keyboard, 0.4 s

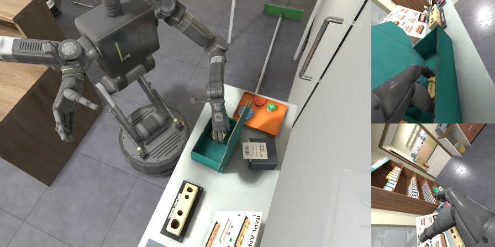R -324 614 375, 65 10 -76, -73 36 -58, 96, tips 15 -12 123, 21 106 124, 4 106 125, -13 107 122, -28 104 102. L 100 1115 596, 19 98 -3, 0 3 100, 71, tips 15 -4 124, 25 -90 125, 6 -91 125, -10 -42 56, -22 -42 51. Base. Camera 1135, -5 86 51, 100 5 0

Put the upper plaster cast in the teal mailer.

L> r19 s1 z11 thumb 0 7 0 index 0 -6 0 middle 0 -6 0 ring 0 0 3 little -1 0 2
